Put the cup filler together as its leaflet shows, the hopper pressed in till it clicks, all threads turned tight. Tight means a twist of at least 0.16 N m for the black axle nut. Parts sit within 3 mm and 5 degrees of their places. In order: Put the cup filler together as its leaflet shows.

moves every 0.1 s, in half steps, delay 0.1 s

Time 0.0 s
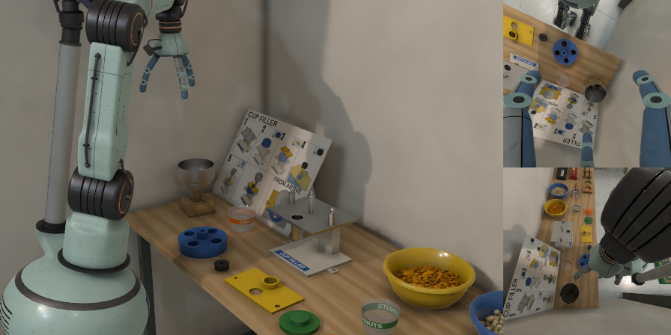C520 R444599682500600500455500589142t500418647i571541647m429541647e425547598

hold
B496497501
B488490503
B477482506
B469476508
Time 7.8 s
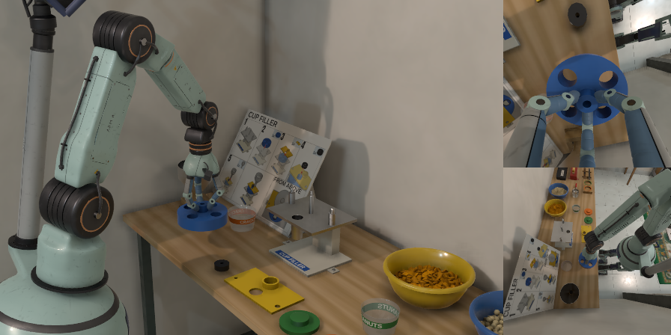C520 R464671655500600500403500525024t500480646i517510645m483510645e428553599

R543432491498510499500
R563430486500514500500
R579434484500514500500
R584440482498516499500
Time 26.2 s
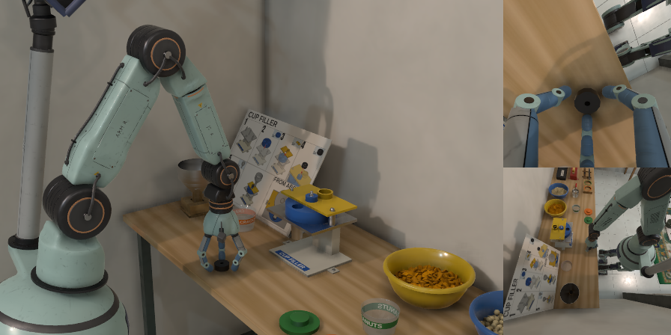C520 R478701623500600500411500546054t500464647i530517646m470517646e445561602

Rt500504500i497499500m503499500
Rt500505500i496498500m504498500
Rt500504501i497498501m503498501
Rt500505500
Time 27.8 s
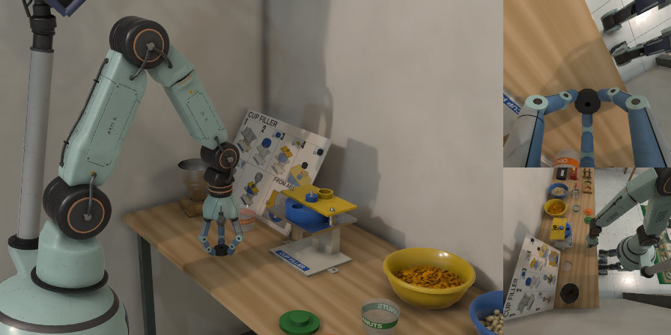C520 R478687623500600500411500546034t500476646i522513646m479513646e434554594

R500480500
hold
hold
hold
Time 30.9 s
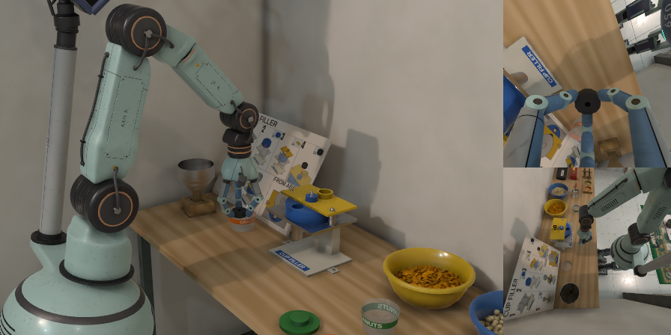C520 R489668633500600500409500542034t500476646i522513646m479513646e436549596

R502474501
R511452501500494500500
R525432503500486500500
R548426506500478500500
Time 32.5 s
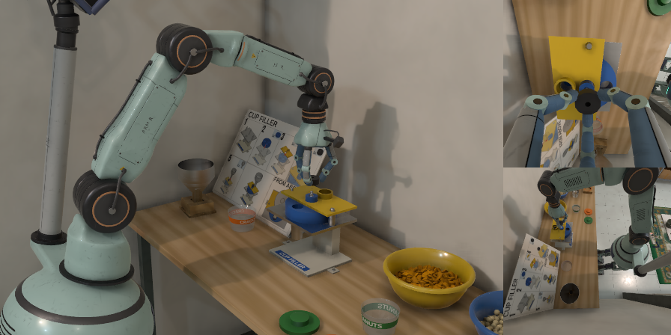C520 R536650639501600498401500488033t500477646i522513645m479513645e461561606

hold
Ri481489491m517489492
hold
hold
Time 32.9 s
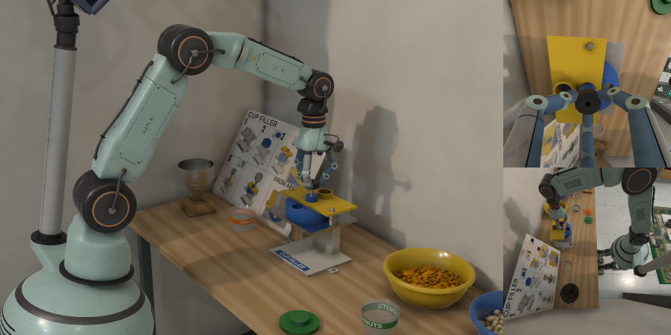C520 R536651639501600498401501488033t500476646i522513645m479513645e461561606

R499504502
R499508502
R499510502
R500510500
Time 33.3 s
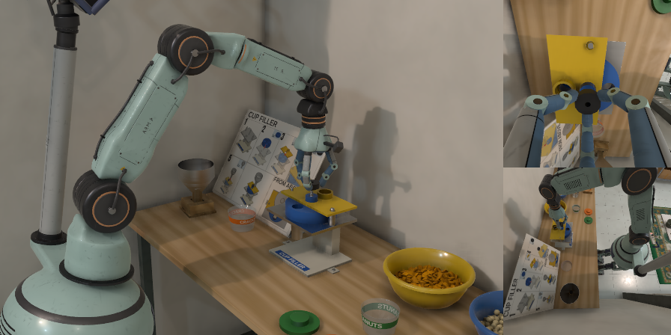C520 R536652639501600498401501488033t500476646i522513645m479513646e461561606

R498510499
R498510499
R500510500
R502508501
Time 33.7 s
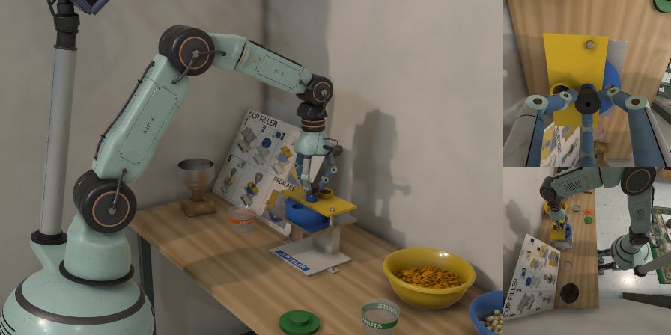C520 R535654639501600498401501488033t500476646i522513645m479513646e461562606

R500504500
hold
hold
R500502500500510500500
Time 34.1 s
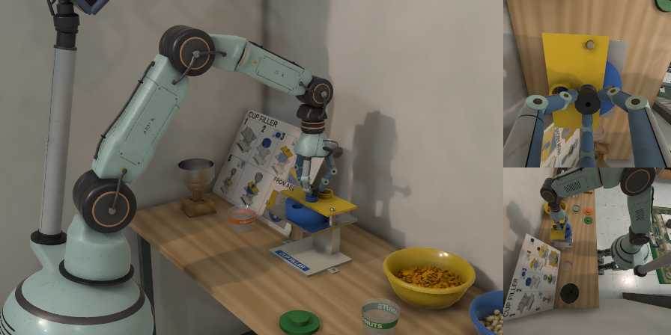C520 R535655639501600498401501488033t500476646i522513646m479513646e461562606

R500504500500526500500
R500504500501546498500
R500502500501566498500
R500502500501586498500
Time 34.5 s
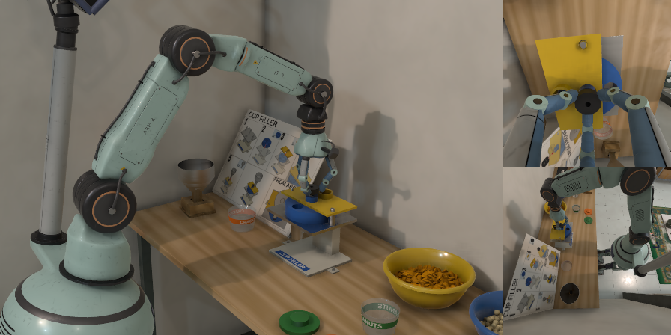C520 R535655639501600498401502513033t500476646i522512646m479513646e461562606

R500504500501602498500
R498504499501608498500
R497502501501608498500
R497502501501608498500
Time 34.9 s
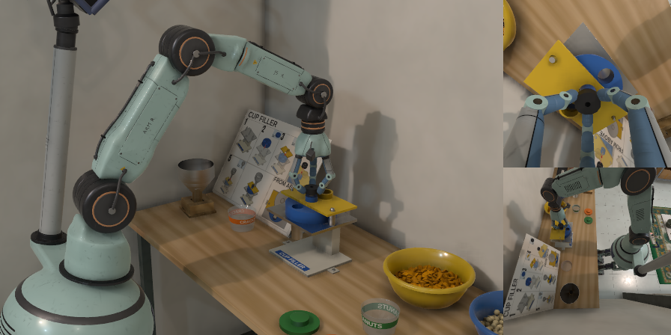C520 R535655639501600498428502570033t500476646i522512645m479513646e461562606

R497504501501608498500
R497504501499608497500
R497502501499608497500
R499502502501608498500
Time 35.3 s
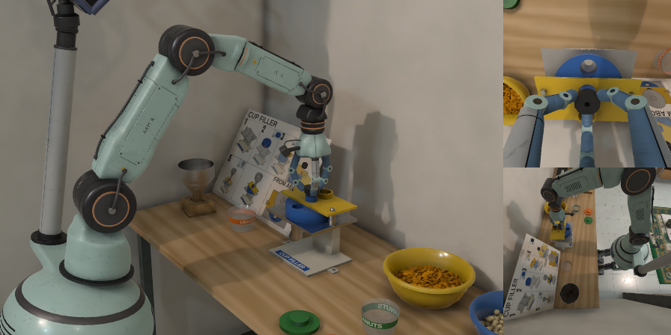C520 R535655639501600498501502600033t500476646i521512645m479512646e461562606

R499502502501606498500
R499502502501608498500
R498504504501606498500
R498502504501608498500
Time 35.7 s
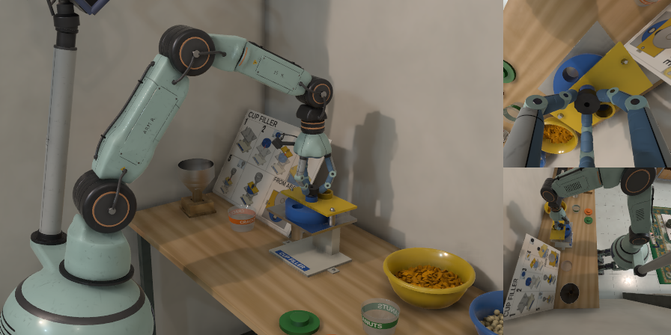C520 R535655639501600498579501561033t500476646i521512645m478512646e461562606

R498502504502608496500
R498504504500608496500
R498502504501606498500
R501502503501606498500
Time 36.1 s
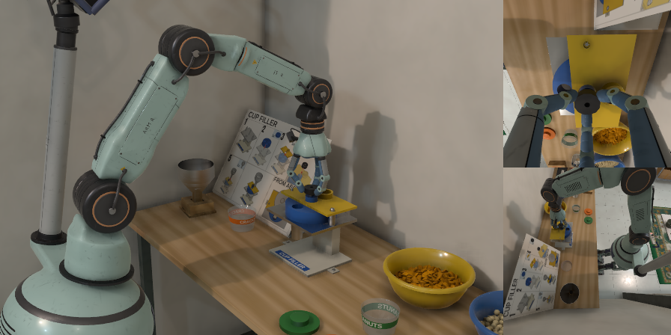C520 R535655639502600498600498496033t500476646i521513645m478512646e461562606

R501502503501608498500i483489491m519490490
R501502503501608498500
R501502503502608496500
R501502503500608496500
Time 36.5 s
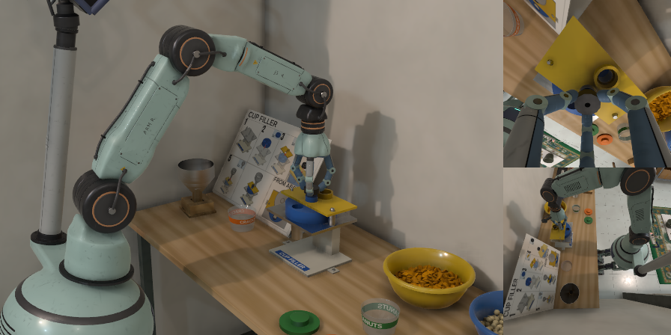C520 R535655639501600498567498426033t500476646i521513645m478513646e462562606

R501502503499606497500
R501502503501606498500
R502502501502606496500
R502502501502608496500
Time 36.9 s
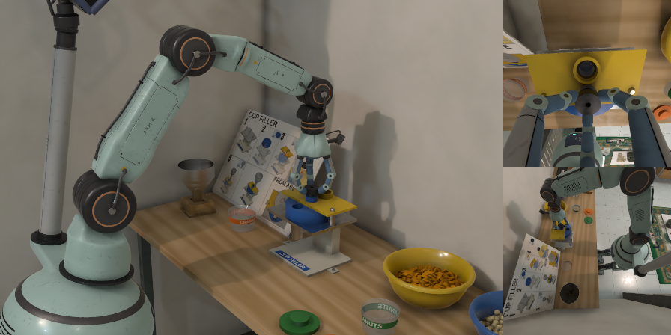C520 R535655639501600498493498400033t500477645i521513645m479513646e462562606

R502502501501604498500
R502502501499580497500
R502502501498552499500
R500502500500528500500
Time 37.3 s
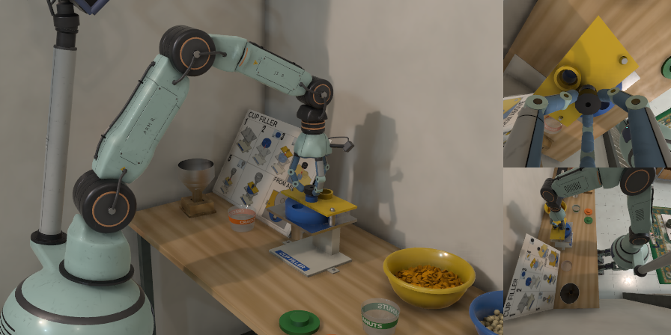C520 R535655639501600498429499429033t500477645i522513645m479513645e462562606

hold
hold
R502502501500494500500t500510496i485492493m513491494
R500502500500490500500t500503499i495497498m505497498
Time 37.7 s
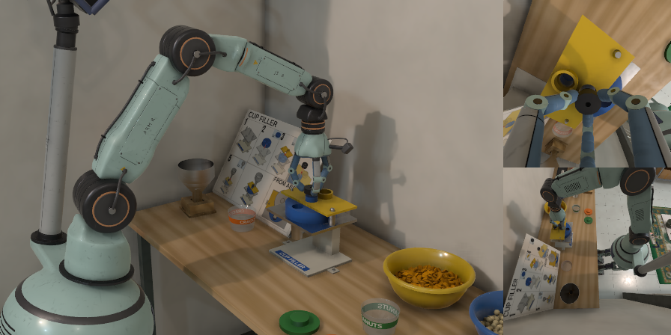C520 R535655639501600498421500439033t500477645i522513645m479513645e462562606

R500502500500482500500t500499500i501500500m499501500
R500502500500472500500t500497500i503501500m498502500
R500502500499452502500t500497500i503501500m498502500
R498502499499432502500
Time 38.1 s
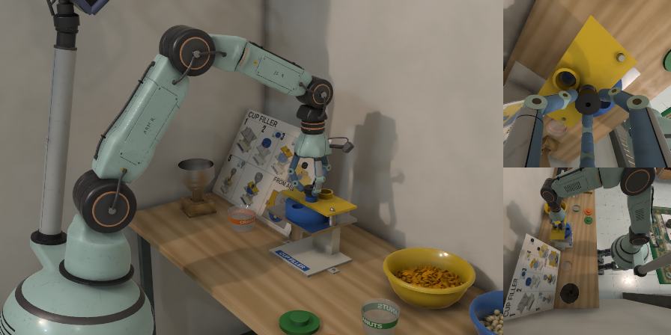C520 R535655639501600498429500430037t500475646i523514646m477514646e462562606

R500500500499412502500
R500498500499400502500t500499500
R500500500499394502500t500498500m498500500
R500500500499392502500t500497501i501500501m498500501
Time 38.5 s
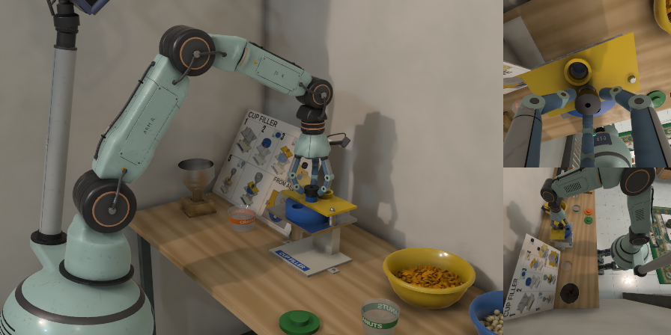C520 R535655639501600498493498400041t500472646i525515646m476515646e461562606

R500500500498392504500m498500501
R500500500498394504500i501501501
R500500500500392504500t500499500m499500500
R500498500501392503500
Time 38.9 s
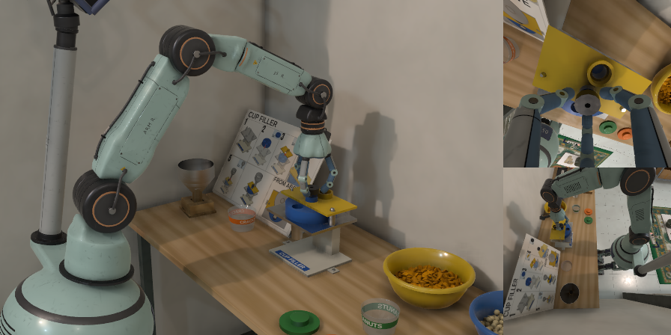C520 R535655639501600497559497420045t500470647i526515647m474515647e462562606

R500498500499394502500
R500500500499394502500
R500500500498394504500
R500500500498394504500
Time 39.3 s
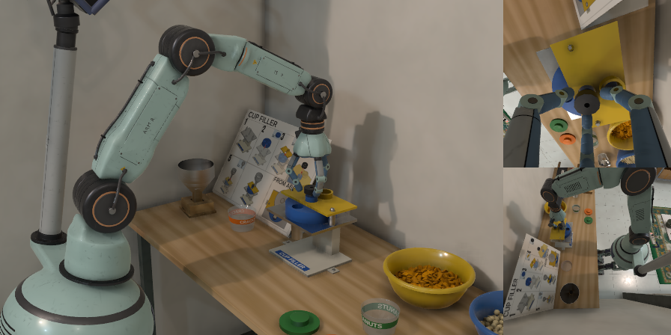C520 R535655639501600498599498487045t500469646i526516647m474515646e461562606

R500500500498392504500
R500500500501392503500
R500500500501392503500
R500498500499394502500
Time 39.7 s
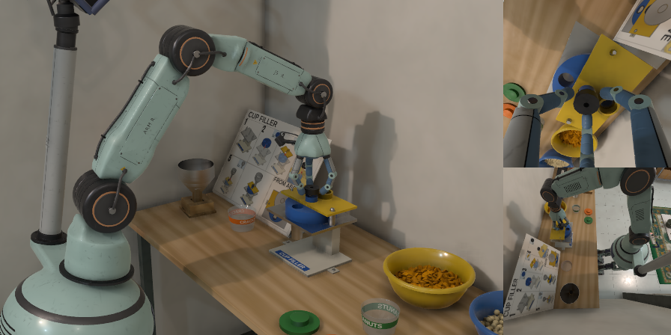C520 R535655639501600498578500563046t500469646i526516647m473515646e461562606

R500500500498394504500
R500500500498392504500
R500500500499392502500
R500498500499394502500
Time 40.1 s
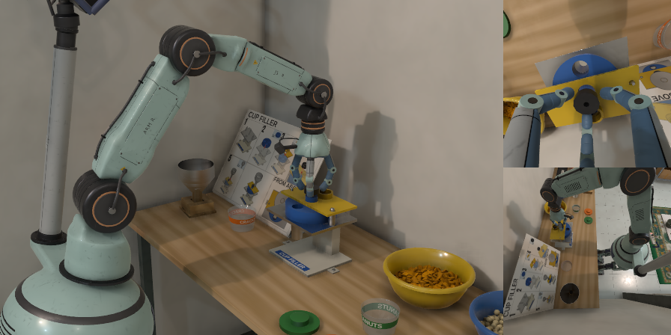C520 R535655639501600498509502600046t500469646i526516647m473515646e462562606

R500500500499394502500
R500500500498392504500
R500500500498392504500
R500500500499398502500
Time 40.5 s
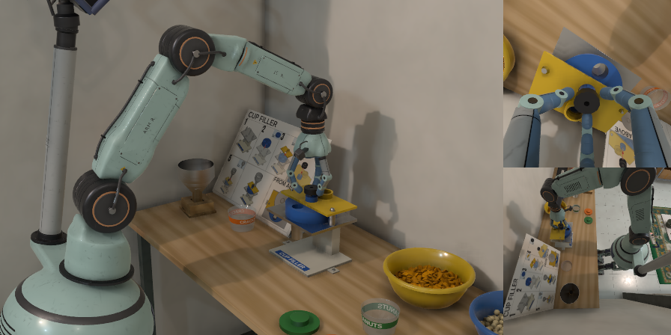C520 R535655639501600498435502576046t500469646i526516647m473515646e461562606

R500500500501420503500
R500498500499448502500
R500500500500474500500
hold
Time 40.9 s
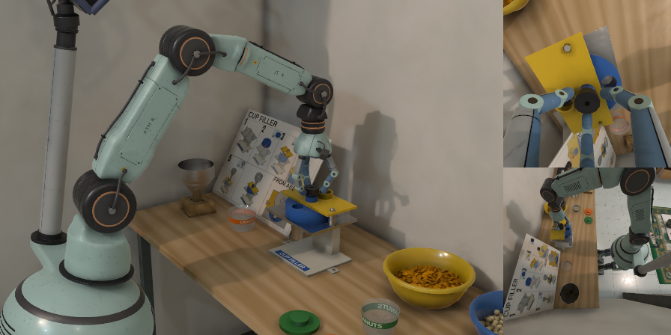C520 R535655639501600497403501524046t500469646i526516647m473515646e461562606

hold
hold
R500500500500504500500t500505500i496497500m504498500
R500500500500508500500
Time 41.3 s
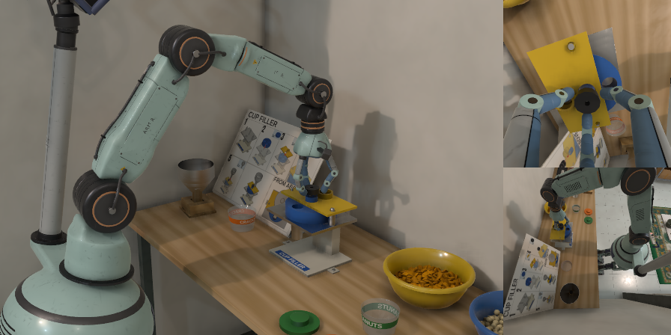C520 R535655639501600498403502523045t500469646i526516647m474515646e461562606

R500500500500516500500i496497500m504498500
R500500500500524500500t500501500i499499500m501500500
R500500500501542498500t500505498i493497497m505497498
R500500500501562498500t500507497i490495495m508495496
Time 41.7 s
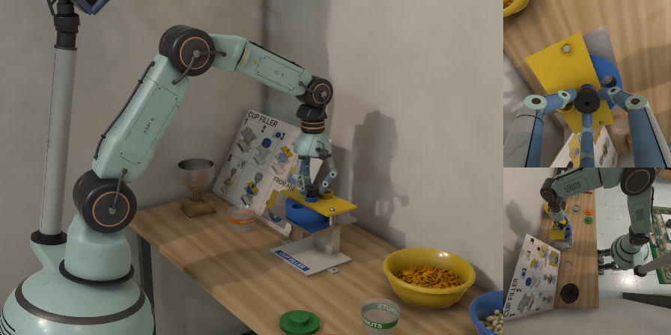C520 R535655639501600498407502537038t500473647i524513647m477513646e461562606

R500500500501584498500i490496496
R499500502501600498500t500508497i489495496m509495496
R499498502501608498500t500509497i487494495m511494496
R499498502501608498500t500511496i485493494m512493495
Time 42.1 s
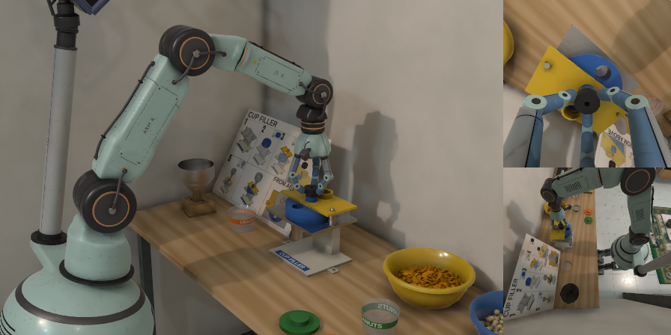C520 R535655639501600498449502586034t500474646i522512646m479512645e461562606

R500498500499608497500t500513495i484492493m515492493
R500498500499608497500t500514494i482491492m516491492
R499498502502610496500t500515494i481491491m518490491
R499498502502608496500
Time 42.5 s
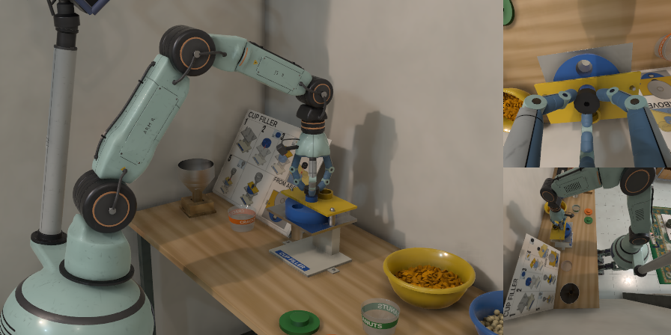C520 R535655639501600497517502599034t500475646i521512646m479512645e462562606

R500498500501608498500i482491491m518491491
R499500502501608498500
R499498502500608496500
R499498502500608496500
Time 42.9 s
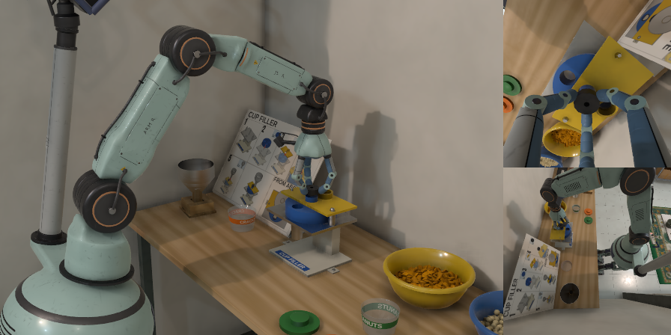C520 R535655639501600498583501555033t500475646i521512646m478512646e462562606

R499498502502610496500
R500498500502608496500
R500498500501608498500
R499498502501608498500
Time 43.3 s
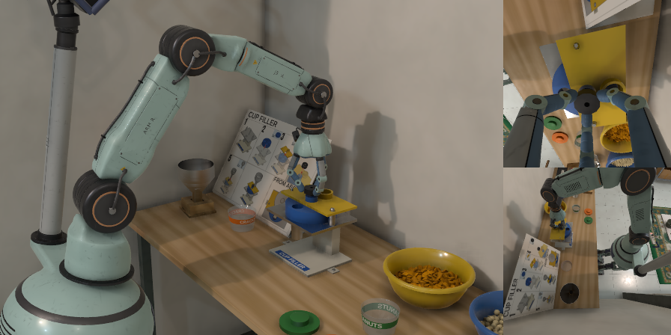C520 R535655639501600498598498478033t500476646i521513646m478512646e461562606

R499498502500608496500
R499498502500608496500
R499498502501608498500i483489491m519490490
R500500500501608498500
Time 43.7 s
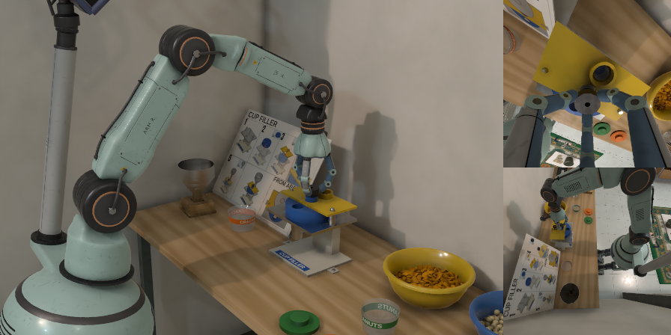C520 R535655639501600498551498414033t500476646i521513646m479513646e461562606

R500500500499608497500
R500498500499610497500
R500498500500608496500
R500498500500602496500
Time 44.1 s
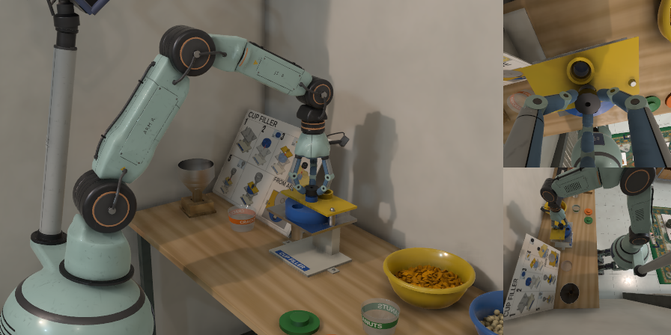C520 R535655639501600498463498407033t500476646i522513646m479513646e461562606

R499498502501580498500
R500498500500554500500
R500498500500526500500i480490490m517488491
Rt500510496i483491492m514490493
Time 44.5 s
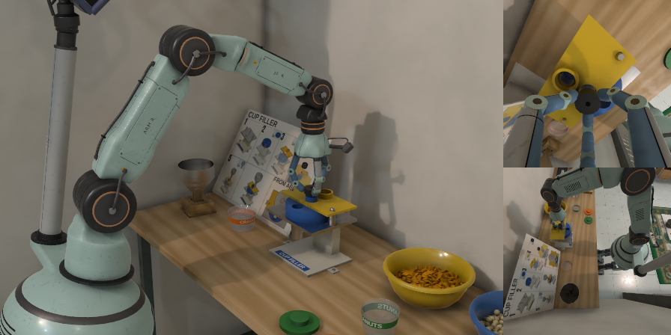C520 R535655639501600498423500436033t500476646i522512646m480513645e461562606

Rt500508497i486493494m511492495
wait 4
R499498502
hold
Rt500509496i485493493m513492494
Rt500511496i483491492m515490493
Rt500512495i481490491m517489492
Rt500506497i490495496m509494496
R499498502500496500500t500499500i500500501m499500500
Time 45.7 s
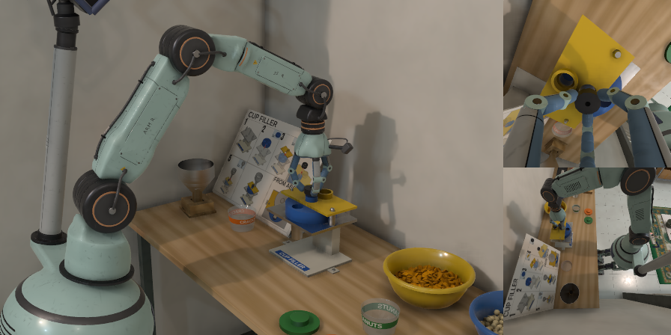C520 R535655639501600498421500438034t500476646i522513646m479513646e461562606

R499498502500488500500t500498500i502501500m498501500
R500498500500478500500t500496500i503502500m496502500
R500500500499464502500
R500500500499444502500m498501500
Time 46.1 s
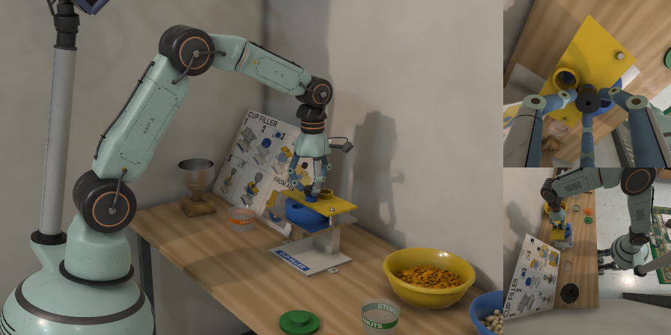C520 R535655639501600498427500432039t500473646i524514647m477514646e461562606

R500500500499422502500t500498500m499501500
R500500500499406502500t500498501i501500500m499500501
R500500500499396502500m498500501
R500500500499392502500
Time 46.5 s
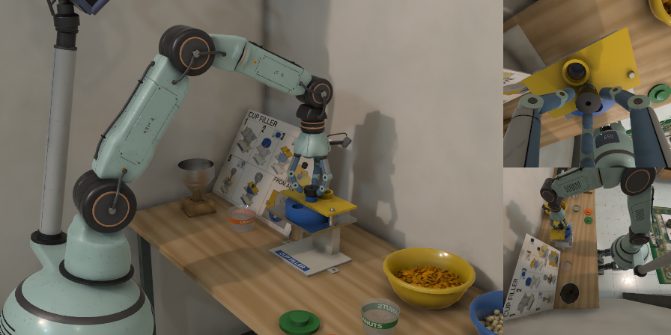C520 R535655639501600498473498404043t500470646i526515647m475515646e461562606

R500500500498392504500m499500500
R500500500498392504500
R500500500501392503500
R501500498501392503500
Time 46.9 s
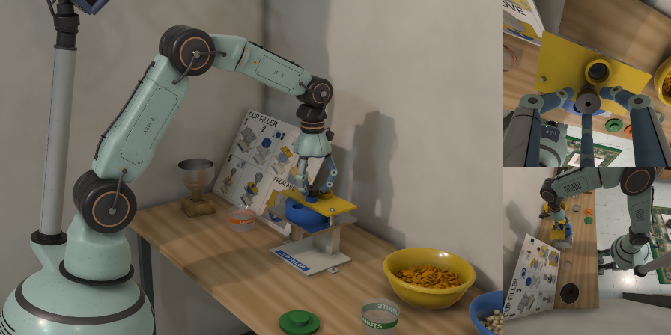C520 R535655639501600497552497414045t500469647i526515647m474515647e461562606

R501500498498392504500
R500500500498392504500
R499500502499392502500
R500500500499392502500
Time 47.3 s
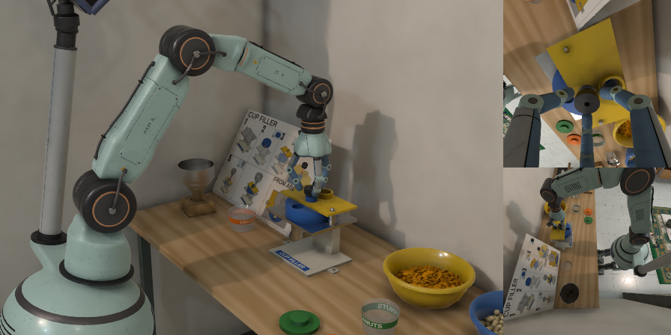C520 R535655639501600498598499478045t500469647i526515647m474515647e461562606

R500500500498394504500
R500500500500392504500
R500500500501390503500
R500500500499392502500
